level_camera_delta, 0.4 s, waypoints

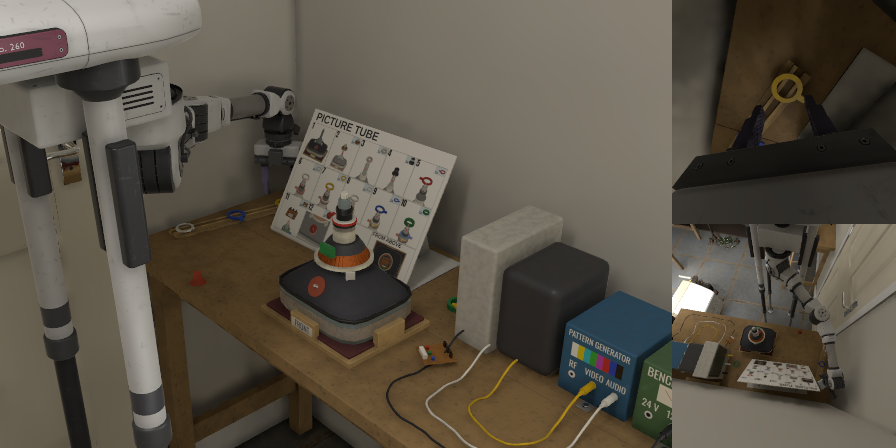R -140 822 1853, -1 100 -6, 99 0 -17, 55. Base. Camera 1635, 0 44 90, 100 0 0

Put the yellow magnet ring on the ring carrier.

R510529509500500500500 B500500500
